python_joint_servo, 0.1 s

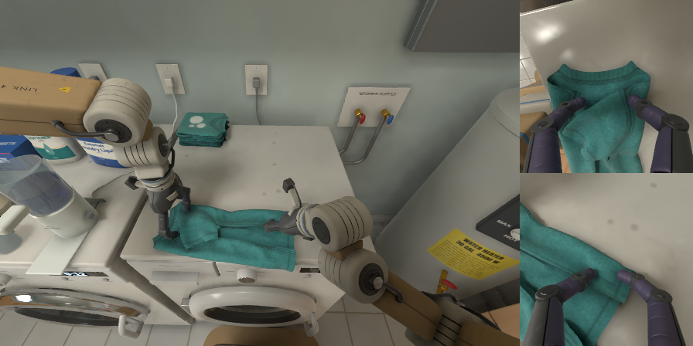R joints 27 7 -59 122 39 -99 86, 393 -34 18, 52 30 -80, 50 -87 0, 29, tips 0 -24 146, 0 22 146. L joints 108 28 -114 109 -70 9 -17, 374 219 19, 0 0 -100, 99 -12 0, 58, tips 0 38 146, 0 -36 146. Torso joints 458. Base. Head 3 46. Camera 105 5 478, 69 4 -72, 5 -100 0
right.servo_j([0.470, 0.121, -1.033, 2.126, 0.682, -1.726, 1.508])
right.gripper.move(0.029)
right.move_thumb(0.000, -0.024, 0.146)
right.move_index(0.000, 0.022, 0.146)
left.servo_j([1.892, 0.485, -1.983, 1.904, -1.230, 0.149, -0.300])
left.gripper.move(0.058)
left.move_thumb(0.000, 0.038, 0.146)
left.move_index(0.000, -0.036, 0.146)
torso.move(0.458)
base.move(0.000, 0.000, 0.000)
head.move(0.051, 0.799)

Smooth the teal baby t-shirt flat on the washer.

right.servo_j([0.439, 0.103, -0.981, 2.121, 0.691, -1.720, 1.426])
right.gripper.move(0.030)
right.move_thumb(0.000, -0.023, 0.146)
right.move_index(0.000, 0.023, 0.146)
left.servo_j([1.885, 0.485, -1.973, 1.929, -1.234, 0.138, -0.227])
left.gripper.move(0.059)
left.move_index(0.000, -0.038, 0.147)
